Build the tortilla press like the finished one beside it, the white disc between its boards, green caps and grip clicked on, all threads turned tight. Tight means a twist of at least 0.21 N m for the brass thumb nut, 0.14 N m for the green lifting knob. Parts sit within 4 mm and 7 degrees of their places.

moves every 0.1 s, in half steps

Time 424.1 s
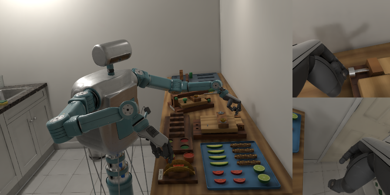C518 R501631463511599512571501429029t515517624i515577625m506543574e406598479 L624670632490583445401485496000t521456581i517452625m506456574e536629684

hold
hold
hold
L498500491
L496500480
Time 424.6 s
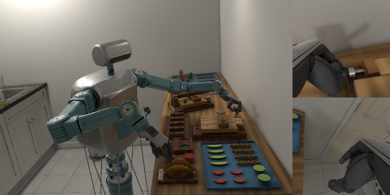C518 R501631463511599512571501429029t515517624i515577625m506543574e406598479 L623670630490583445401485496000t521456581i517452625m506456574e536629683

L495500476501500502500
L496500477
L497500479
L497500481
L499500498
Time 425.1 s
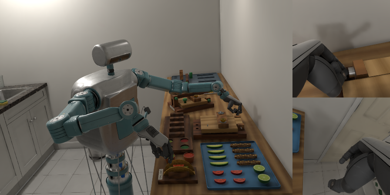C518 R501631463511599512571501429029t515517624i515577625m506543574e406598479 L622670624490583446401485496000t521456581i517452625m506456574e537630681

L502500514
L503500516
hold
L501500502
hold
L500498503
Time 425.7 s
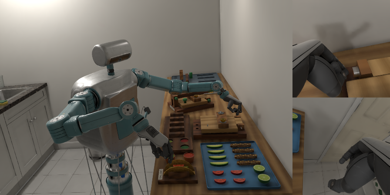C518 R501631463511599512571501429029t515517624i515577625m506543574e406598479 L623670627490583445401485496000t521456581i517452625m506456574e537630682

L501486510
L502472514
L503458513
L502452509
L501456504
